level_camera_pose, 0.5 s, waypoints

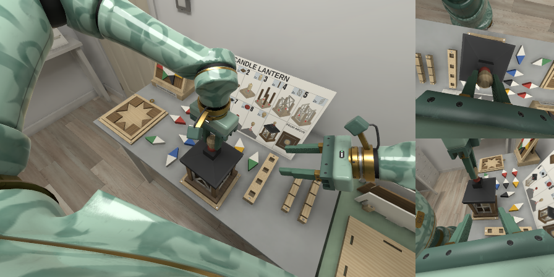R 197 372 203, -74 57 36, 44 1 90, 58. L 12 392 273, -1 100 0, -76 0 65, 30. Base. Head 21 54. Camera 1446, 0 81 59, 100 0 0
R549593301426557536544501590058 L503598318499600500424500565030 B500500500 E500500

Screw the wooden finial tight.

L503598318499600500424500565058
